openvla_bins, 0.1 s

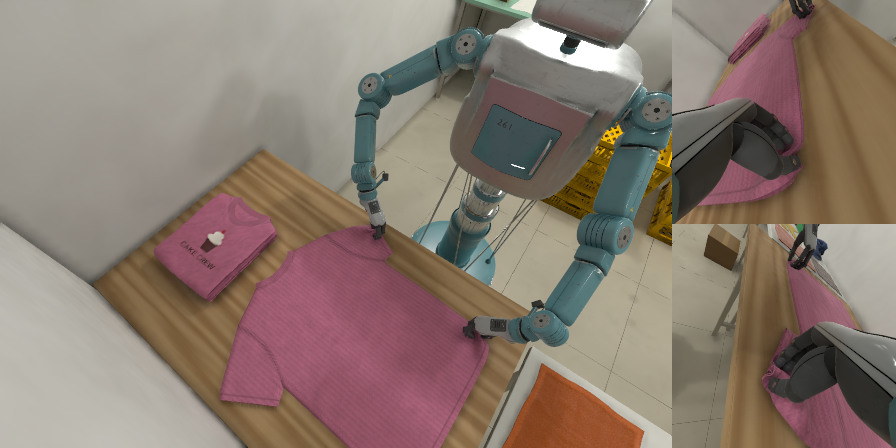R 140 20 1251, 0 57 82, 33 78 -53, 19, tips 15 32 123, 21 64 125, 4 68 125. L 425 328 1044, 0 56 83, 96 24 -15, 19, tips 15 -30 124, 21 -62 125, 4 -65 125. Base. Camera 1864, 0 -56 -83

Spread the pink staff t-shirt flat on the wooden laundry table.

128 128 128 128 128 128 49 128 128 128 128 127 128 128 128 128 128 128 128 128 128 128 34 129 121 127 128 133 127 128 130 127 128 128 128
